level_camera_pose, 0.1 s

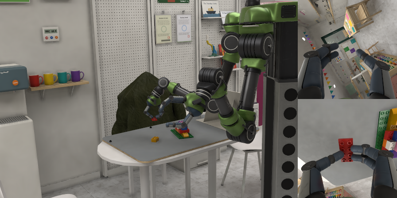R 11 561 2102, -1 100 0, 99 1 16, 15, tips 0 -16 129, 12 16 131, -12 15 130. L 49 309 1179, -92 29 -26, 38 84 -39, 43, tips 0 30 145, 12 -29 146, -12 -29 146. Base. Camera 1422, -1 20 98, 100 4 0
R503640775499600500599501516015t500500500i500500500m500500500 L512577545408529474538584461043t500500500i500500500m500500500 B500500500

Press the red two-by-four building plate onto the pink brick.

R520639776500600500598500519000t500504498i500498499m500498499
